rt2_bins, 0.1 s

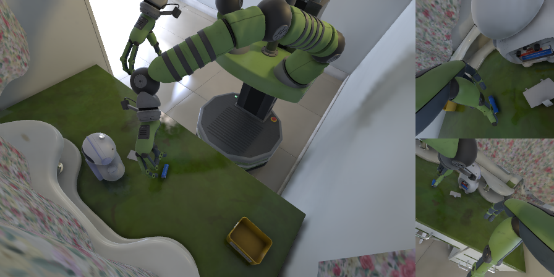R 574 -230 163, 0 0 -100, 100 0 0, 118, tips 15 -28 141, 23 110 144, 6 110 144. L 789 37 46, -9 35 -93, -89 -45 -8, 41, tips 16 -1 145, 15 -81 144, 6 -33 81. Camera 975 293 644, -50 -28 -82, -61 78 11

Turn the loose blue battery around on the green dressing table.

0 128 128 128 128 128 128 0 128 128 128 128 128 128 128 128 128 127 131 122 128 128 128 168 128 128 128 128 128 128 128 128 128
